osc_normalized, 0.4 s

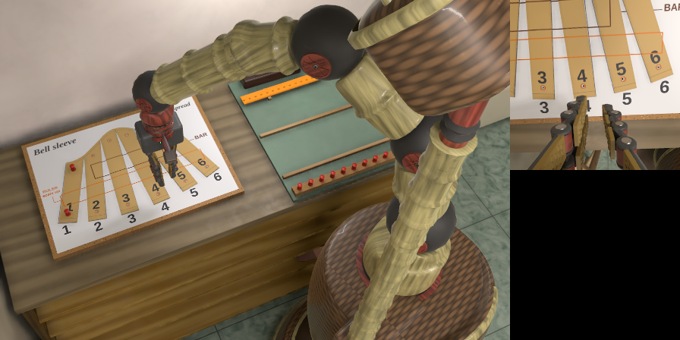R 538 244 121, 1 1 -100, -30 -96 -1, 19. Base. Camera -182 636 1291, 42 -39 -82, -66 -75 3

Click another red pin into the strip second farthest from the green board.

[-0.275, -0.524, 0.004, 0.000, 0.000, 0.000, 0.71, 0.000, 0.000, 0.000]
